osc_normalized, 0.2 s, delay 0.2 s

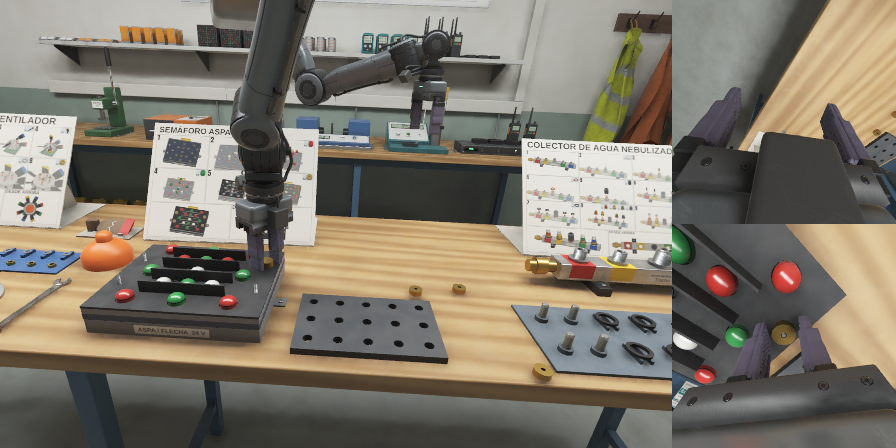R -29 -356 68, 0 0 -100, 85 53 0, 34. L 461 -51 271, 0 0 -100, 0 -100 0, 94. Base. Camera -104 -979 399, 30 88 -38, 95 -30 4

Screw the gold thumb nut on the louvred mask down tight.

[-0.002, -0.003, -0.002, 0.000, 0.001, 0.650, 0.27, 0.000, 0.000, 0.000, 0.000, 0.000, 0.000, -1.00, 0.000, 0.000, 0.000]
